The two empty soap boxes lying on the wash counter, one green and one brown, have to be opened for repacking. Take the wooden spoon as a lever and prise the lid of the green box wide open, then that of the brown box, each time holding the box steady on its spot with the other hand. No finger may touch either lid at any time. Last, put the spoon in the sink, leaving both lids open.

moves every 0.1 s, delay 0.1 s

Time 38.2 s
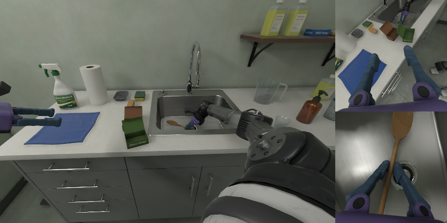C532 R533651432455586523546500589010e575577345 L411566345559549564573500432062e401567238

R500508500
hold
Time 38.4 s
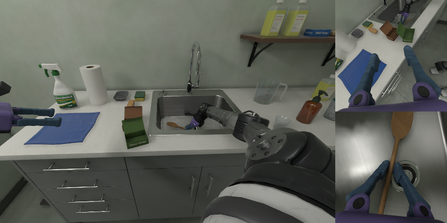C532 R534654431456587523546500589010e573578345 L411566345559549564573500432062e401567238

hold
R500500500
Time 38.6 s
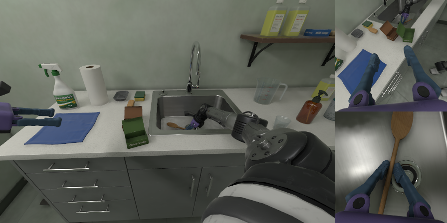C532 R534655432456587523546500589010e572579345 L411566345559549564573500432062e401567238

hold
R500500500500501500530
hold
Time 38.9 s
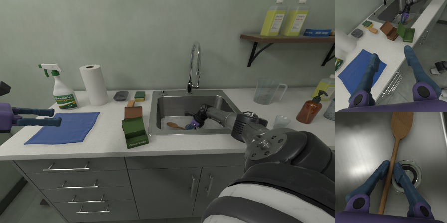C532 R534655432456587523546500589010e572579345 L411566345559549564573500432062e401567238

hold
hold
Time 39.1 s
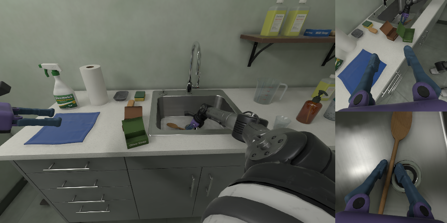C532 R534655432456587524547500588031e572579345 L411566345559549564573500432062e401567238

R500498500
R500488500
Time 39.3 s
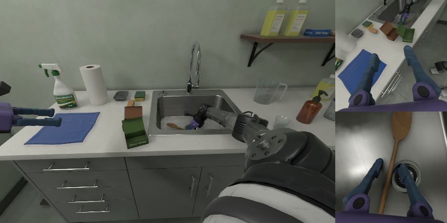C532 R534655432456587524547500588040e572579345 L411566345559549564573500432062e401567238

R500475500
R500463500
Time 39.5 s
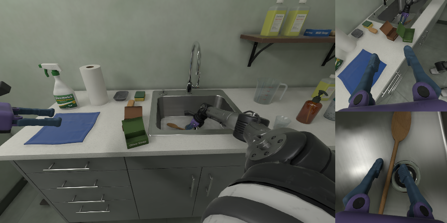C532 R534652432456587524547500588040e574577345 L411566345559549564573500432062e401567238

R500456499
R500454500
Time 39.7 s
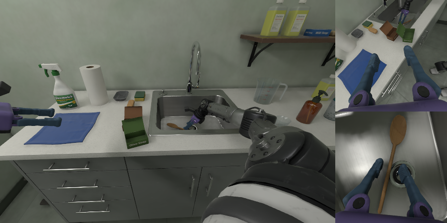C532 R534644432456587524547500588040e579573345 L411566345559549564573500432062e401567238

R500453500
R500453500
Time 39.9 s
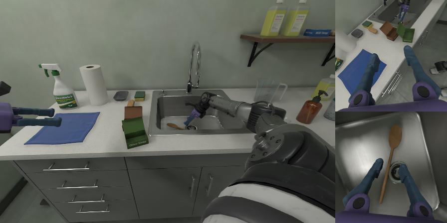C532 R534634432456587524547500588040e583567345 L411566345559549564573500432062e401567238

R500453500
R500453500
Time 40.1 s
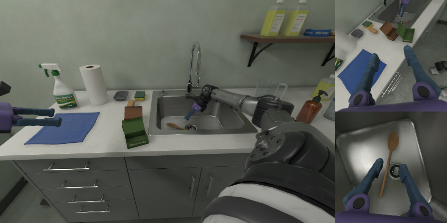C532 R534623432456587524548500588040e586562345 L411566345559549564573500432062e401567238

R500455500
R500464500
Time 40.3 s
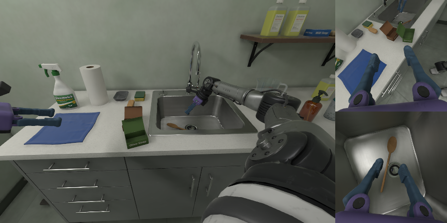C532 R534613432456587524548500588040e588557344 L411566345559549564573500432062e401567238

R500475500
R499487500
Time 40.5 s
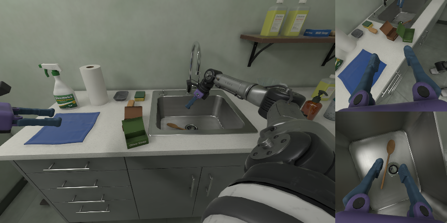C532 R534604432456587524548500588040e589555345 L411566345559549564573500432062e401567238

hold
hold
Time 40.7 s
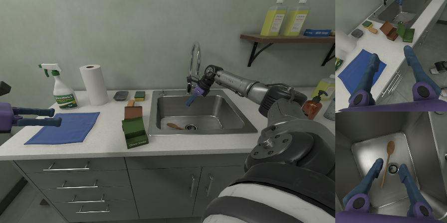C532 R534601432456587524547500588040e589554345 L411566345559549564573500432062e401567238

hold
hold
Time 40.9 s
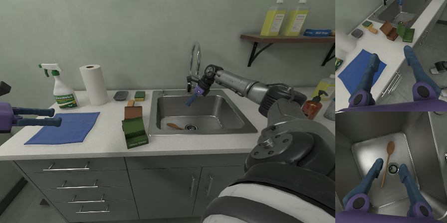C532 R534601432456587524547500588040e589554345 L411566345559549564573500432062e401567238

hold
hold
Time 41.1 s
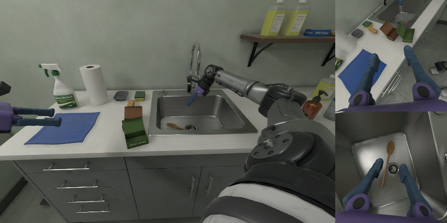C532 R534601432456587524547500588040e589554345 L411566345559549564573500432062e401567238

hold
hold
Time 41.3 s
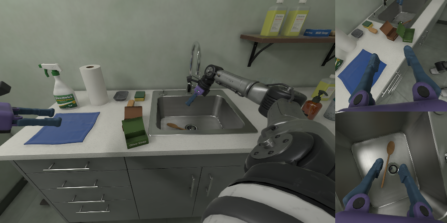C532 R534601432456587524547500588040e589554345 L411566345559549564573500432062e401567238

hold
hold
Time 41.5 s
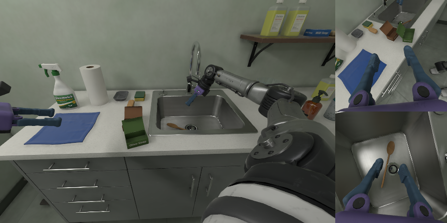C532 R534601432456587524547500588040e589554345 L411566345559549564573500432062e401567238

done
